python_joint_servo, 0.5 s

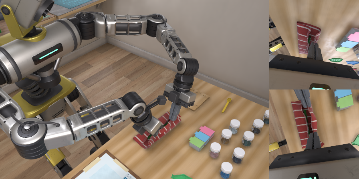R joints 78 5 -90 75 -96 64 -13, 467 113 53, 6 37 -93, 99 -14 0, 2. L joints 77 52 -87 87 102 -72 113, 480 219 52, -4 -37 -93, 99 -13 1, 2. Torso joints 329. Base. Camera 828 -339 727, -54 56 -63, 77 64 -9
right.servo_j([1.364, 0.089, -1.575, 1.315, -1.684, 1.117, -0.224])
right.gripper.move(0.002)
left.servo_j([1.339, 0.904, -1.517, 1.514, 1.782, -1.264, 1.976])
left.gripper.move(0.002)
torso.move(0.329)
base.move(0.000, 0.000, 0.000)

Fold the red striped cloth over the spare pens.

right.servo_j([1.354, 0.123, -1.627, 1.562, -1.794, 1.102, 0.020])
right.gripper.move(0.001)
left.servo_j([1.290, 1.078, -1.520, 1.787, 1.734, -1.207, 2.068])
left.gripper.move(0.001)
